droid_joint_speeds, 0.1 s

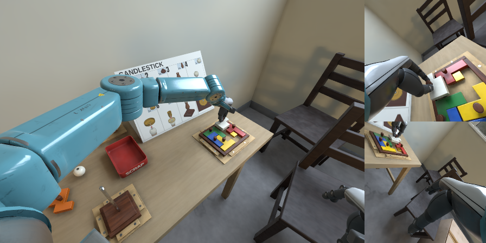R joints 33 26 -18 142 22 -115 33, 439 -201 121, 0 0 -100, 100 5 0, 96, tips 15 -12 123, 21 106 124, 4 106 125. L joints 93 21 -94 58 64 -47 39, 722 144 62, 2 -1 -100, -99 16 -2, 3, tips 16 -33 124, 17 -57 126, 7 -45 63. Torso joints 216. Base. Head 30 42. Camera 180 41 515, 64 37 -67, 50 -87 0

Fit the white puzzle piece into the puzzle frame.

[0.00, 0.00, 0.00, 0.00, 0.00, 0.00, 0.00, 0.00, 0.000, 0.000, 0.000, 0.000, 0.000, 0.000, 0.000, 0.000, 0.000, -0.05, -0.03, 0.00, -0.04, -0.03, 0.04, 0.01, 1.00, 0.000, 0.000, 0.000, 0.000, 0.000, 0.000, 0.000, 0.000, 0.000, 0.000, 0.000, 0.000, 0.00, 0.00, 0.00]
